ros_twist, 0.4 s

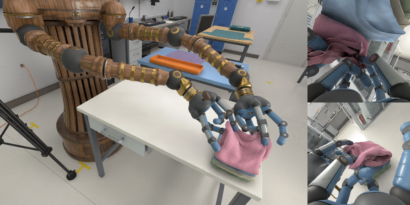R 1013 323 839, 87 31 -38, -32 -22 -92, 1, tips 0 -13 180, 139 0 161, 1 8 176, 26 0 113. L 1104 373 838, 79 -47 -39, -15 47 -87, 2, tips 0 5 176, -26 0 113, -2 -16 180, -52 0 179. Base. Camera 1206 -159 1231, -68 46 -57, 53 85 6

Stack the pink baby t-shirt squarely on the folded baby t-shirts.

right_twist: {linear: {x: -0.013, y: 0.024, z: -0.028}, angular: {x: -0.02, y: -0.01, z: -0.01}}
right_gripper: {position: 0.000}
right_thumb: {thumb_x: 0.000, thumb_y: 0.000, thumb_z: 0.000}
right_index: {index_x: 0.000, index_y: 0.000, index_z: 0.000}
right_middle: {middle_x: 0.000, middle_y: 0.000, middle_z: 0.000}
right_ring: {ring_x: 0.000, ring_y: 0.000, ring_z: 0.000}
left_twist: {linear: {x: -0.015, y: 0.030, z: -0.029}, angular: {x: 0.02, y: 0.03, z: -0.02}}
left_gripper: {position: 0.000}
left_thumb: {thumb_x: 0.000, thumb_y: 0.000, thumb_z: 0.000}
left_index: {index_x: 0.000, index_y: 0.000, index_z: 0.000}
left_middle: {middle_x: 0.000, middle_y: 0.000, middle_z: 0.000}
left_ring: {ring_x: 0.000, ring_y: 0.000, ring_z: 0.000}
cmd_vel: {linear: {x: 0.000, y: 0.000}, angular: {z: 0.000}}
